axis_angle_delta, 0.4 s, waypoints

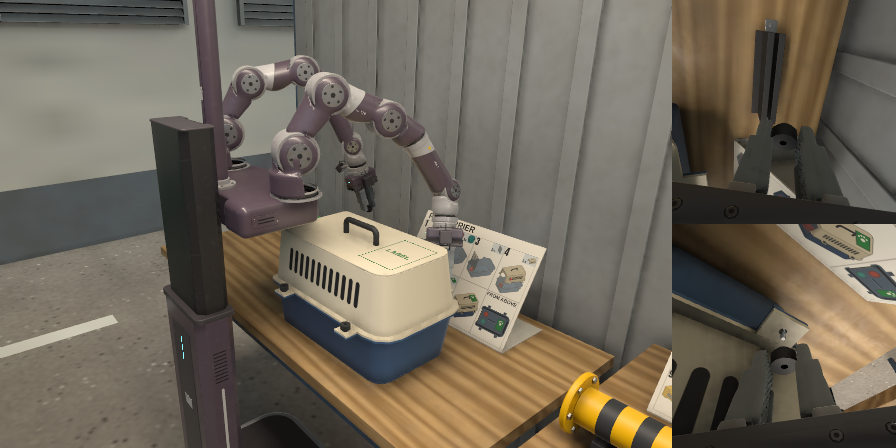R 391 -398 190, -25 -26 -93, 72 -69 0, 24. L 485 25 261, 27 -5 -96, 96 -6 27, 24. Base. Camera -601 -1227 780, 57 75 -33, 80 -61 0

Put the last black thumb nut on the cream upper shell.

right position: 0.0 0.0 -0.3; rotation: -0.86 -0.22 -0.46 0.2; gripper: 1.6
left position: -1.0 -7.4 0.2; rotation: 0.01 0.46 -0.89 16.7; gripper: 1.4
base: 0.0 0.0 0.0
